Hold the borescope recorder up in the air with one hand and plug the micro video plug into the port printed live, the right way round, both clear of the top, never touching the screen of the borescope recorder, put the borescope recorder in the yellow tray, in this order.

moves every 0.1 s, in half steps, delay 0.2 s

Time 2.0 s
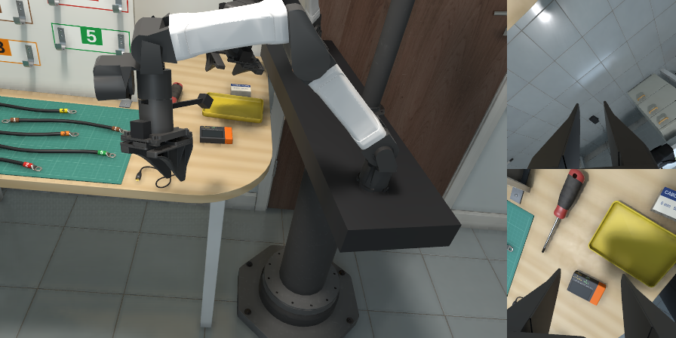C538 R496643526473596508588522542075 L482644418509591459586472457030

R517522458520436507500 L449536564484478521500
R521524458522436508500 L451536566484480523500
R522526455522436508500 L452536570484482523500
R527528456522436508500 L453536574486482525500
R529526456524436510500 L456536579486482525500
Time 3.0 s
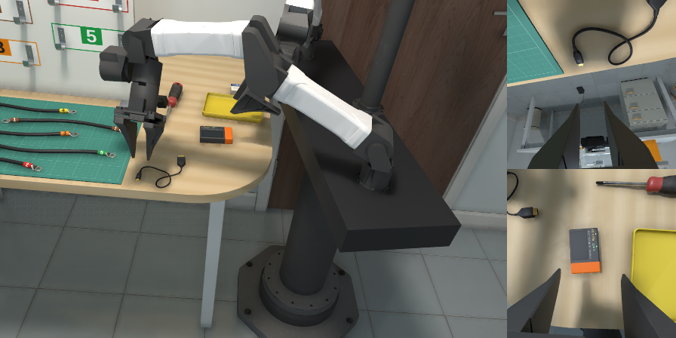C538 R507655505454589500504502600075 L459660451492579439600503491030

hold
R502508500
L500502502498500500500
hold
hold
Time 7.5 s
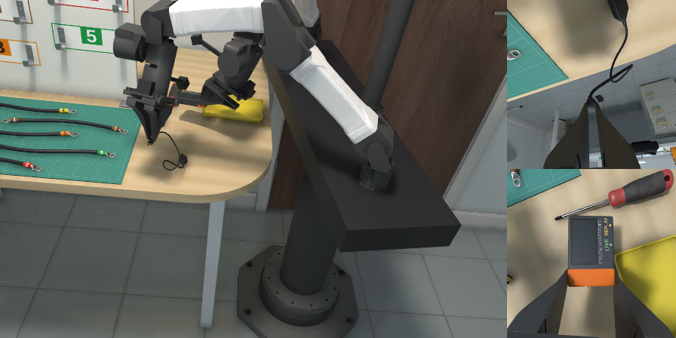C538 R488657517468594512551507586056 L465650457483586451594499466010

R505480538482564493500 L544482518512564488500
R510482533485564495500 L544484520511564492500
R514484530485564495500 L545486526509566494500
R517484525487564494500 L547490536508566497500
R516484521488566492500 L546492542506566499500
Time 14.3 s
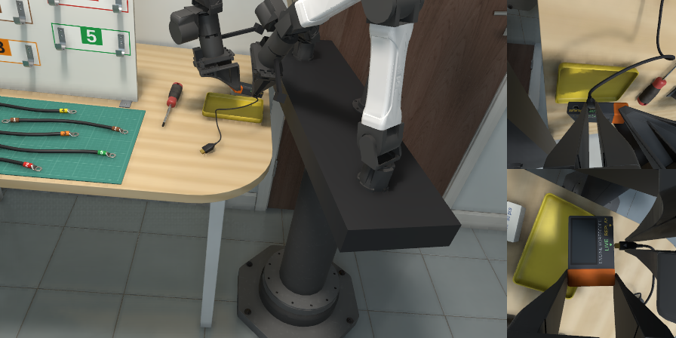C538 R508652528527596495526488404056 L521650521468583545408482466010

hold
hold
R508496499 L494496513506502501500
R507496495499502494500 L490492524511502504500
R507496493497504494500 L487486539516502507500
R508496486493504495500 L478480549522502510500
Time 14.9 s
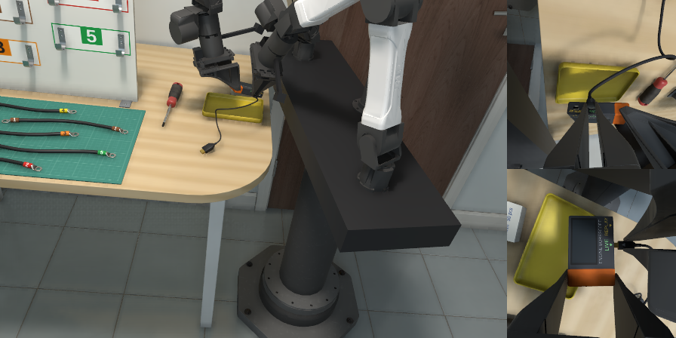C538 R509652528527596496526488404056 L521650522468583545407483466010

R507494484 L478478549522502510500
hold
hold
hold
R513490471489508494500 L467458577533504516500
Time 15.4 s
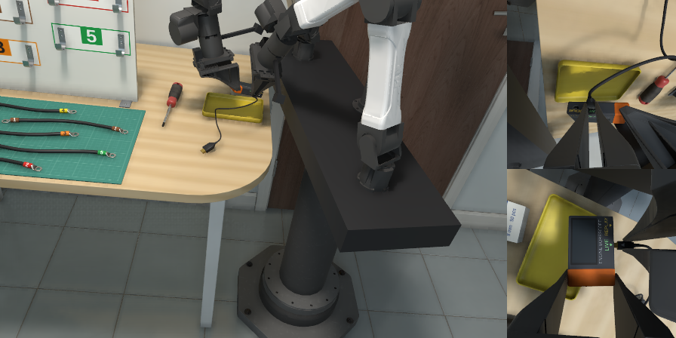C538 R508652528527596496526489404056 L521651523468582547408483466010

R516486463484510491500 L457438610549504522500
R520484452480510489500 L447412642565506531500
R527478438473512485500 L439382668578508537500
R535474422468514483500 L436352685587510543500
R540470405463518478500 L430322698596512549500
R544466394459520477500 L430296704602514555500
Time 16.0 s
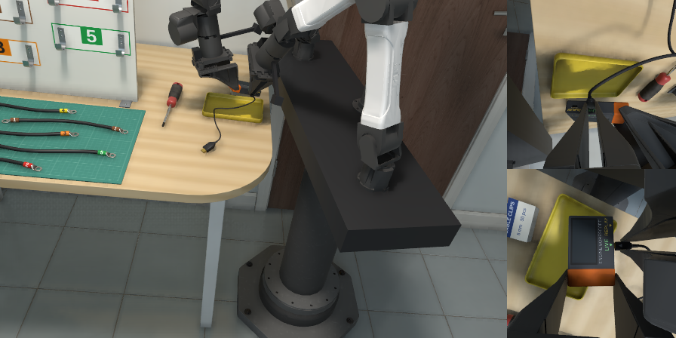C538 R507653531525597500528492404056 L519652528465579551409484462010

R547462382453524474500 L427274711608514557500
R550458373448526473500 L427258711610516559500
R553456366 L428248708610518559500
R552456364 L431254700606518558500
R551458367446528471500 L435268689600518555500
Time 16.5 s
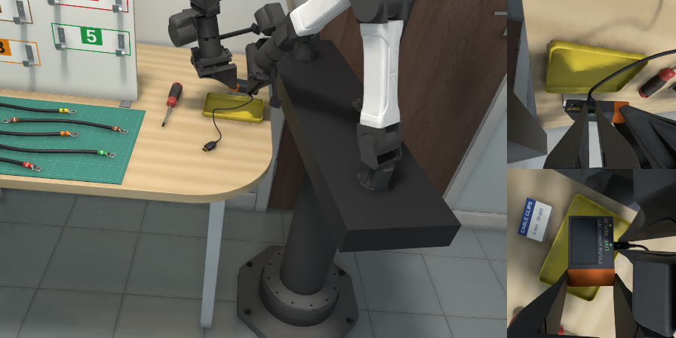C538 R506654535523597506530498405056 L517653533461574555410484458010

R548462373449526475500 L441306657580518546500
R543466382453524478500 L451350621559518534500
R538470397458522479500 L467390577537516522500
R532474411464518482500 L486426533516512511500
R524478431471514487500 L495450497501510504500
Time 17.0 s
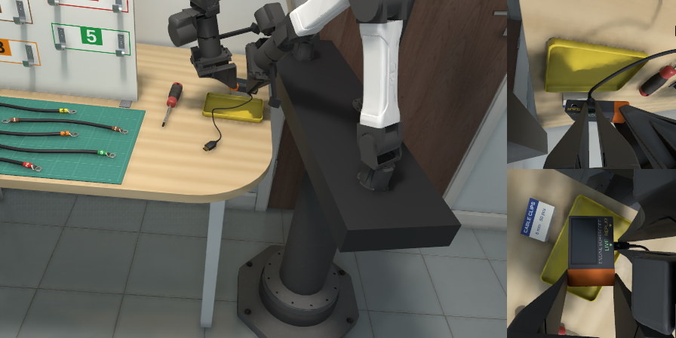C538 R506654535523597507530500405056 L517653533462574555410484460010

R516482452480510491500 L503474471489506496500
R507488472489506496500 L510490455480504491500
R500492490496502499500 L512502443475500488500
R500496500 L513508449480500489500
L512510457
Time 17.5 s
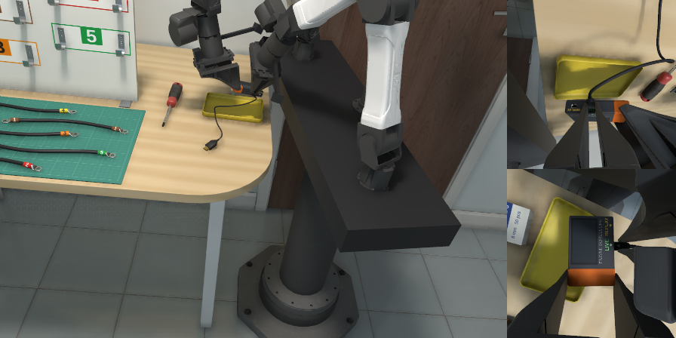C538 R509652529528596498526490404056 L520651525468582547407483466010

hold
hold
L512510467484498493522
hold
hold
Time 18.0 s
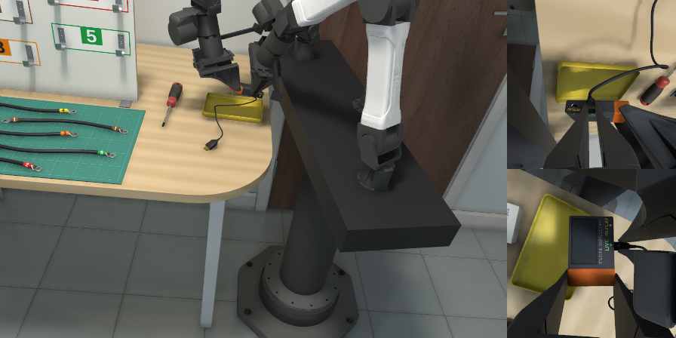C538 R508652527529596494525487404056 L520651522469584545407483468010

hold
R504496511 L500500488
L503484483
R506496511506500497500 L508466476498498500500
R504496522509506492500 L517444460
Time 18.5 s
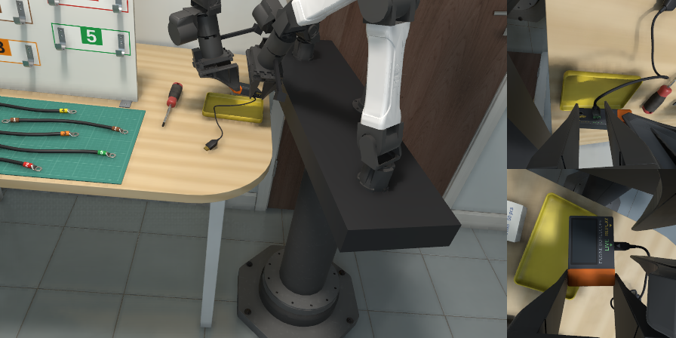C538 R508652528527596496526488404056 L522652519472587540406485468032

R500496533512514486500 L522436445498496502500
R495500548518526478500 L521452439498492502500
R492506556521534472500 L516478444498492500500
R496522556523534469500 L509496462
R498538545519530472500
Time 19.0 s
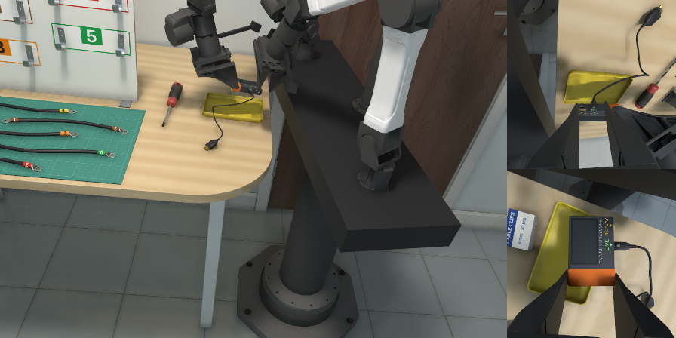C538 R507653533533594500517494402056 L526641510470587539407484466032

R503550528512520479500 L501498494500498500500
R504552513
R507542505501506494500
R508528501
R510512500
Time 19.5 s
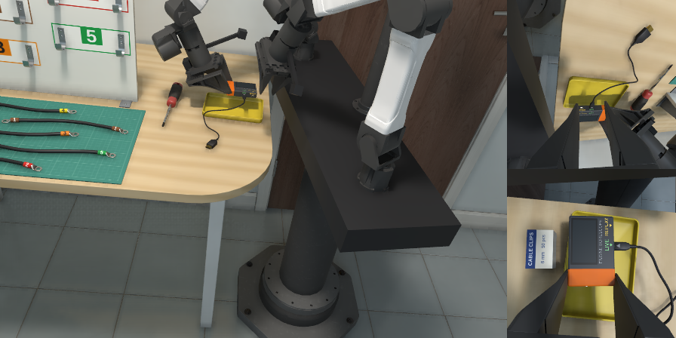C538 R505663542548587504498506400056 L527641506470588537408484464032

hold
hold
hold
R512500498
R513506496
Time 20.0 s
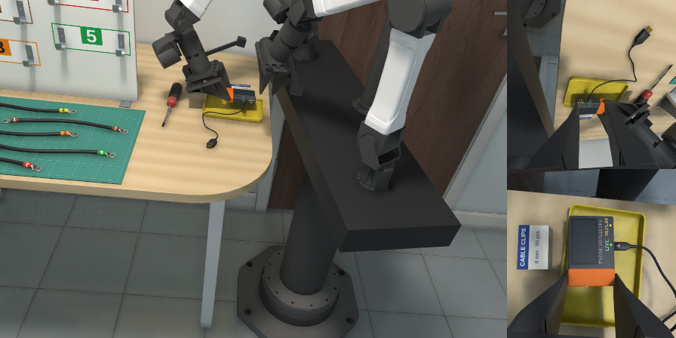C538 R505667542548588503498505400056 L527641506470588537408484464032

R513512496501504494500
R515514493
R515514493501502494500
R513512494501502494500
R511510496
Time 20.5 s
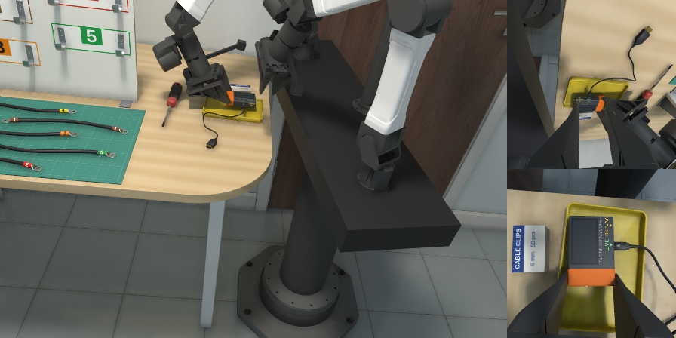C538 R506670542549587503497506400056 L527641506470588537408484464032

R512510498
R510508498
R510504498
R510504498
hold
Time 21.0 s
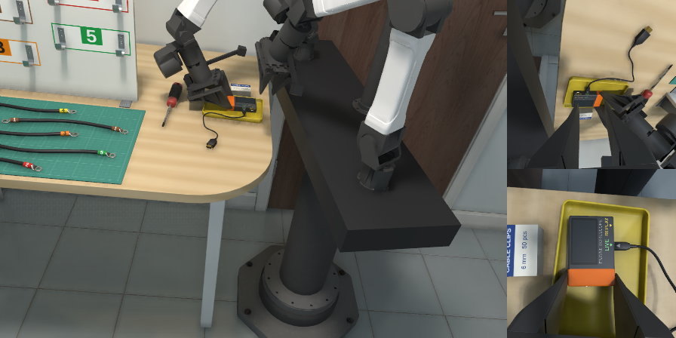C538 R507673541549587503496506400056 L527641506470588537408484464032

hold
R508504499499502496512
hold
R510504498
hold
R506496499
R501482496
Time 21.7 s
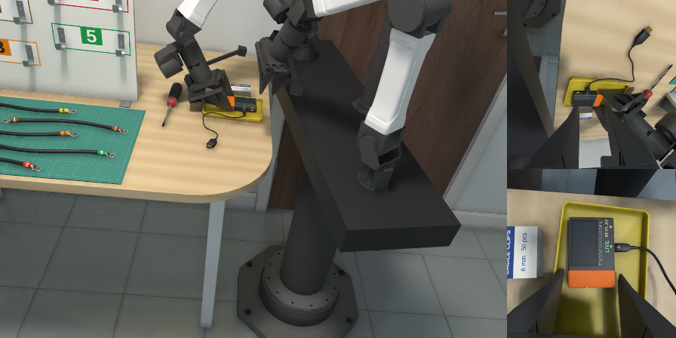C538 R508673541550587503496506400068 L527641506470588537408484464032

R497462494
R488438492
R482422491498500500500
R482414493
R486422499
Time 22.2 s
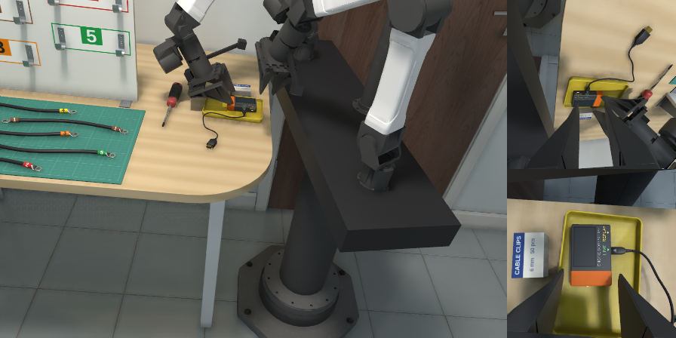C538 R507666541551586504496507400068 L527641506470588537408484464032

R490436500
R492458501
hold
R496488501
hold
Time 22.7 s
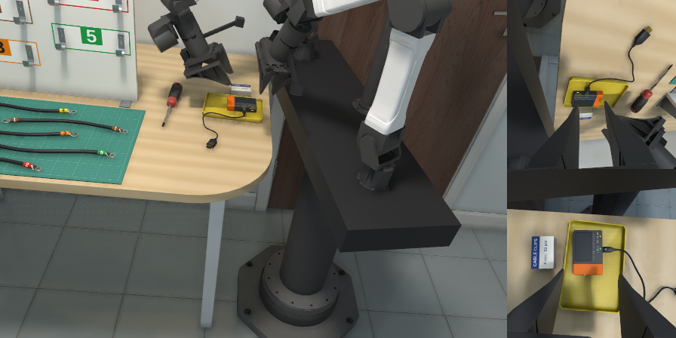C538 R504652541552586504496507400068 L527641506470588537408484464032

hold
hold
hold
hold
hold
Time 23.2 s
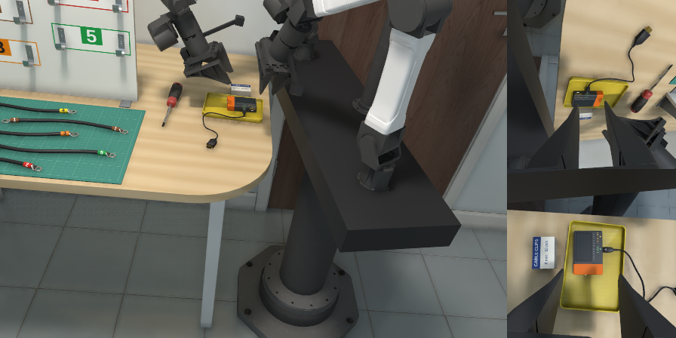C538 R504652541552585504496507400068 L527641506470588537408484464032

hold
hold
hold
hold
